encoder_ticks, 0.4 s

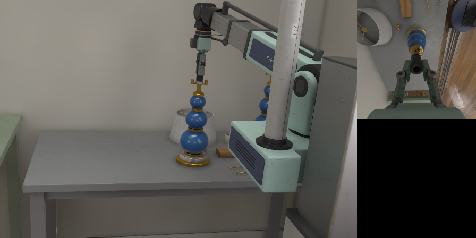R joints -16 102 106 106 0 -102 -74, 680 187 1107, 0 0 -100, -100 -1 0, 26. Torso joints 706. Base. Camera -984 609 1412, 94 -20 -29, -18 -98 7
1861,3208,106,106,2049,889,1203,26,706,0,0,2048

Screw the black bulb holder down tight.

1861,3208,106,106,2047,890,1941,0,706,0,0,2048
